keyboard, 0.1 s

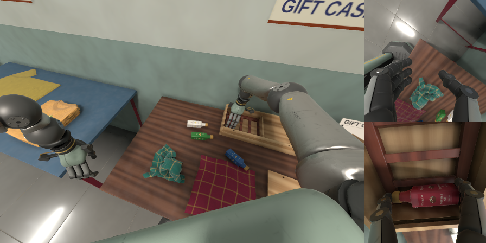R 342 686 596, -8 100 0, -34 -2 -94, 126, tips 0 -79 143, 23 69 148, 0 76 146, -23 76 145. L -369 520 206, 0 100 -1, -20 1 98, 56, tips 0 38 145, 23 -36 146, 0 -36 146, -23 -36 146. Base. Head -12 50. Camera 1535, 0 77 64, 100 0 0

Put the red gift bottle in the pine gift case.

R> f2 k1 l3 x3 L> x1
